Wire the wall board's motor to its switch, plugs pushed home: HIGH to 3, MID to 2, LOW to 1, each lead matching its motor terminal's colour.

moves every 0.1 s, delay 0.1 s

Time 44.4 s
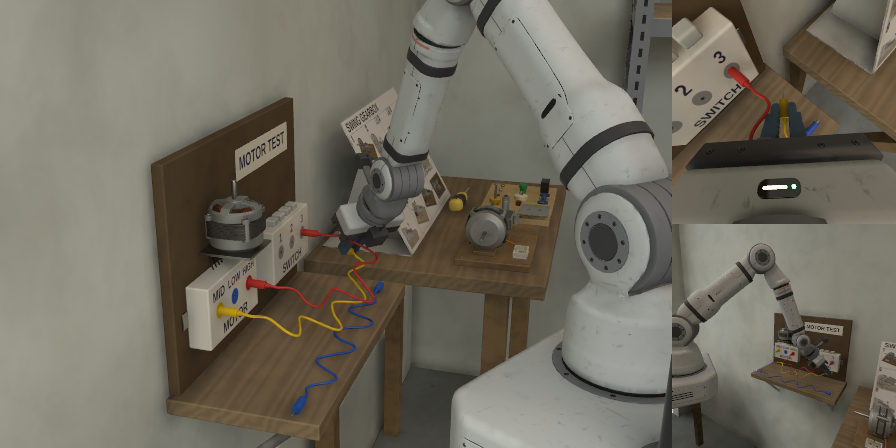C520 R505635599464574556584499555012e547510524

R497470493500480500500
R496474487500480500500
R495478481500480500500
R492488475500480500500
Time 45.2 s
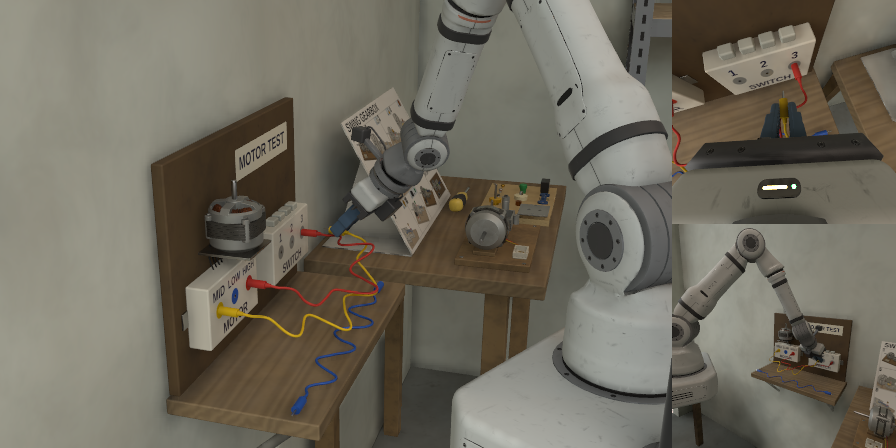C520 R500626586441575531546499589012e555503520

R480514502499485500500
R481507504500490500500
R486502504
R492500502
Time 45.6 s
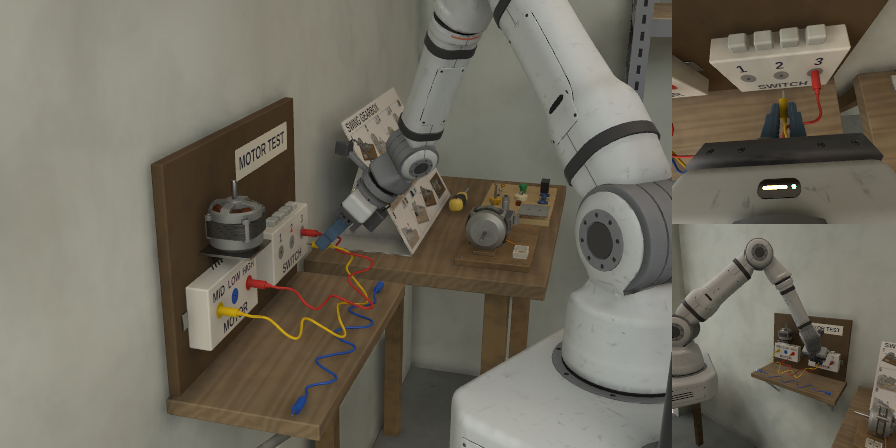C520 R492631587437575520529499596012e551510526

R495499502
hold
hold
hold
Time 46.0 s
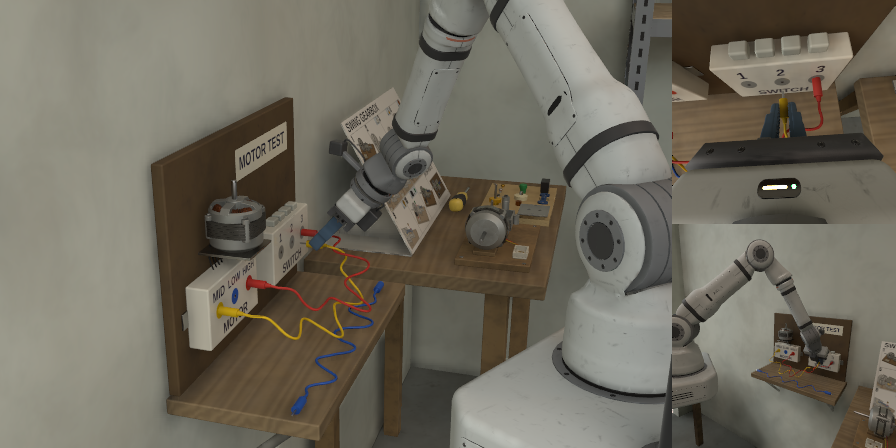C520 R491631587436575520529499596012e550511526

R496499501
R492499503
R490500503
R492500503
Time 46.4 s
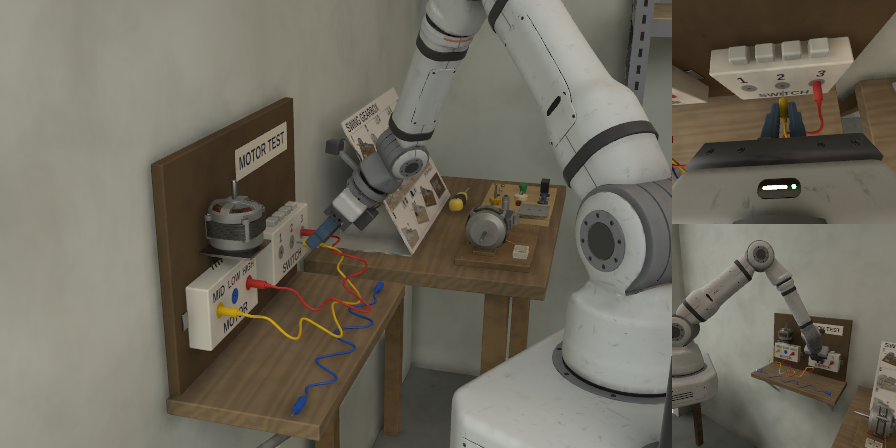C520 R488631588437575520529499596012e549511526

R493500502
R494500502
R496500501
hold
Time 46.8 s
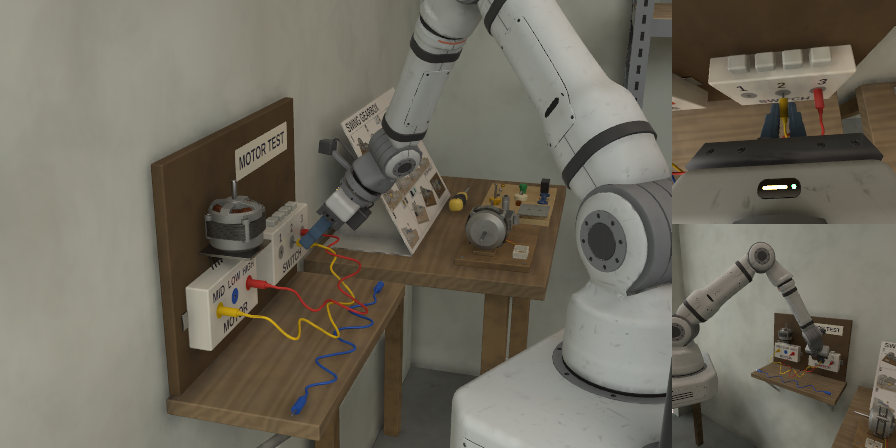C520 R486631589437575520529499596012e548512526

hold
R496499501
R493499502
R491499503
R491500503500500501500
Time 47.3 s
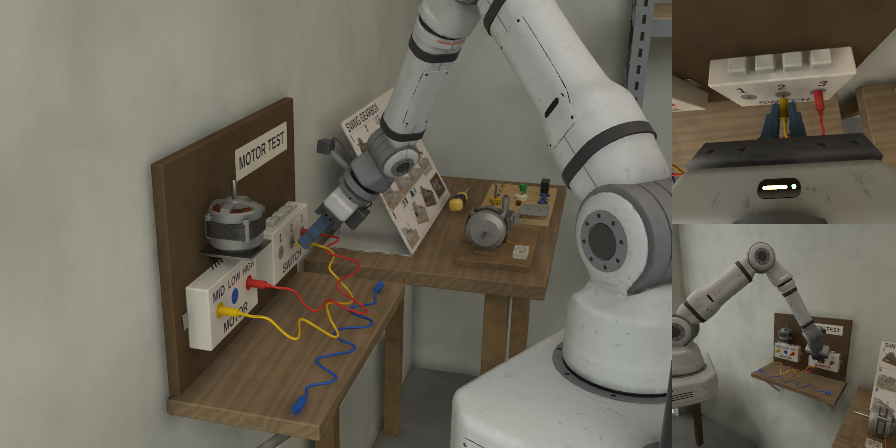C520 R485631589437575520529499596012e547513526

R489500503
R488500504
hold
hold
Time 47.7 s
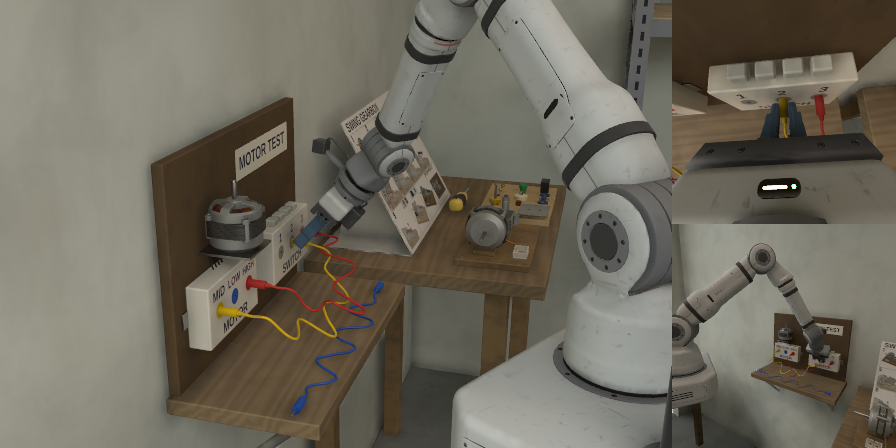C520 R484631589437575520529500596012e546513526

hold
R496499501
R501499499
R502499499
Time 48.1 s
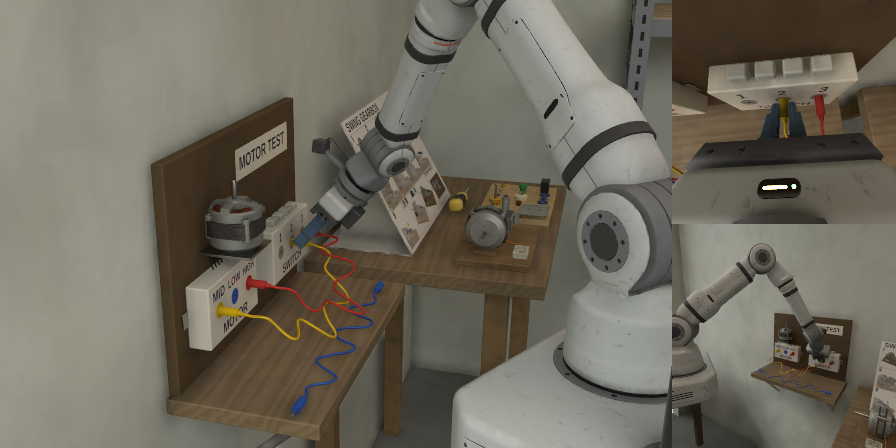C520 R484631589437575520529500596012e547513526

hold
hold
R501499500500500500510
R500499500
hold
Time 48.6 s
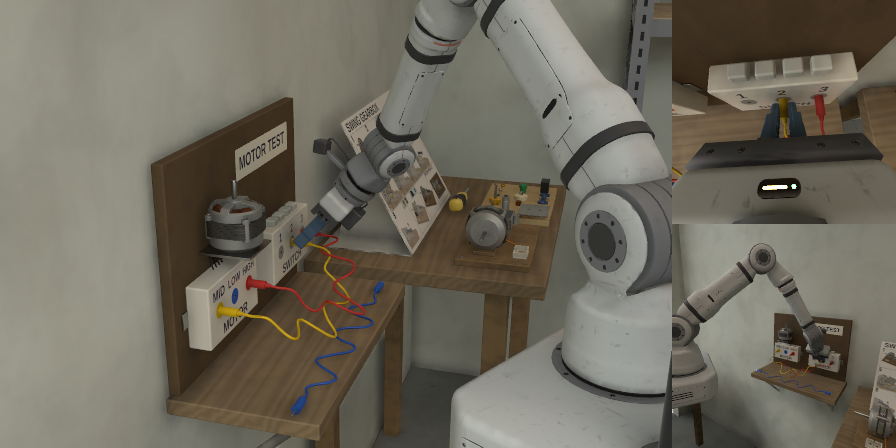C520 R484631589436575520529500596012e547513526

hold
hold
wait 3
R506493499500500500507
R514486498500501500500
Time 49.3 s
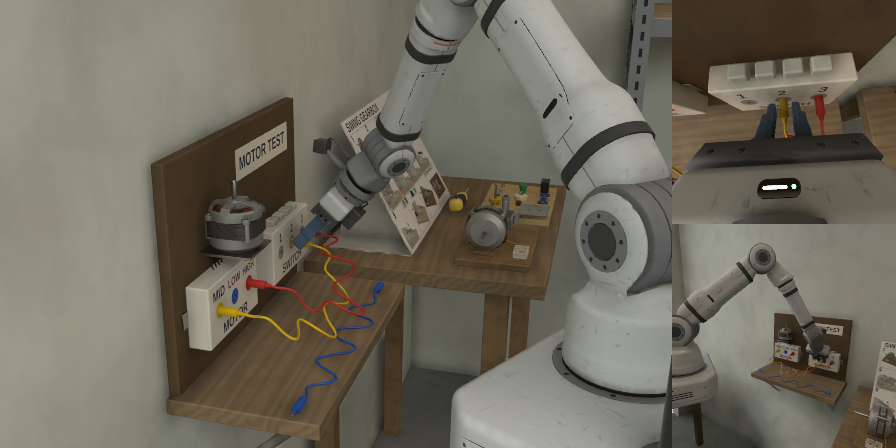C520 R484631589436575520529500596022e547512526

R522481501500506500500
R527482504500513500500
R528486509500517500500
R529490512500519500500
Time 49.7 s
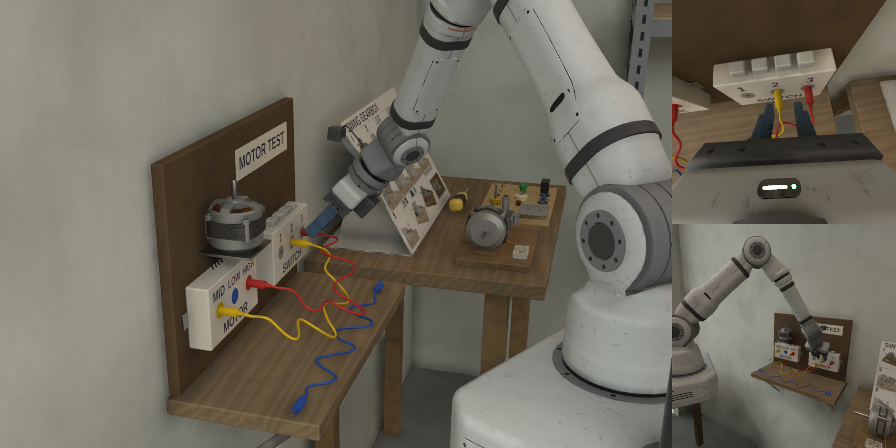C520 R493624590439574527540500592029e553505521

R530495516500520500500
R529498517500520499500
R528501517500520499500
R528504518500520500500
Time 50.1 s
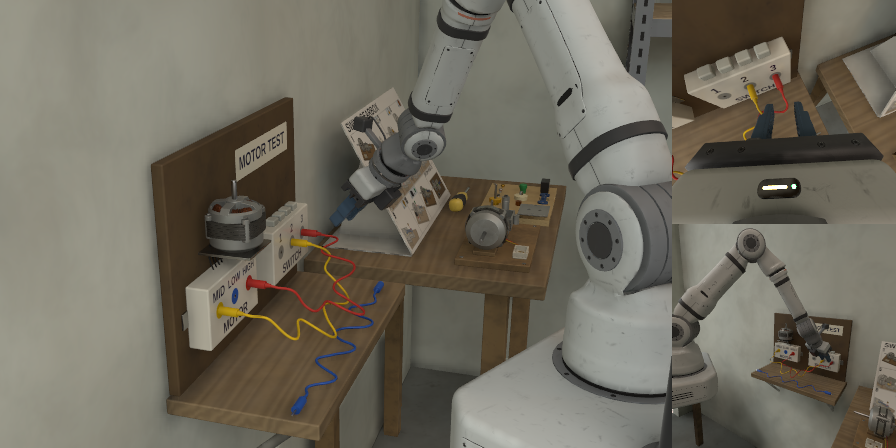C520 R503622596447575541561499580029e555503520

R528510517499520500500
R525514516499520500500
R520520512500520500500
R517525509500520500500
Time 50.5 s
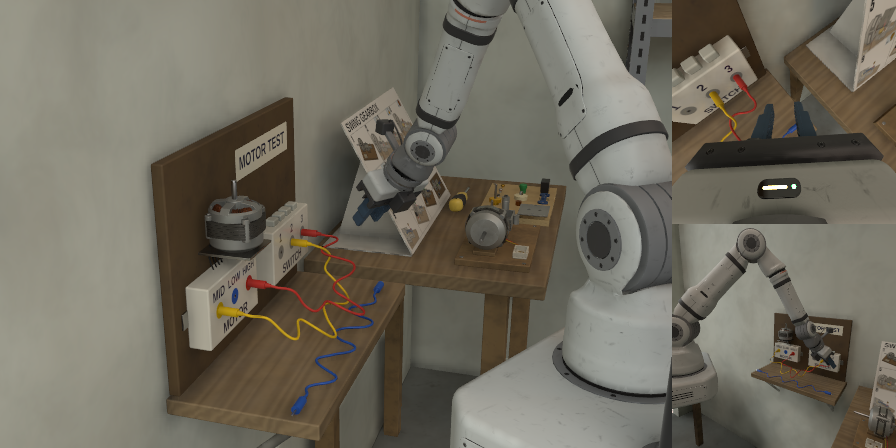C520 R515626603462575554582500557029e556505523

R514529505500520500500
R510530502500520500500
R506530496500520500500
R503529491500520500500
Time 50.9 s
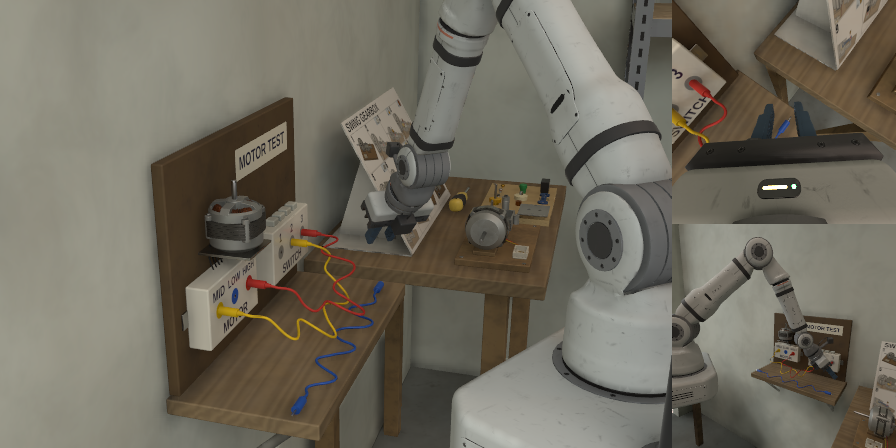C520 R520638604478575562594500533029e549512527

R500526487500519500500
R498522485500517499500
R497515488500512500500
R498510491500507500500
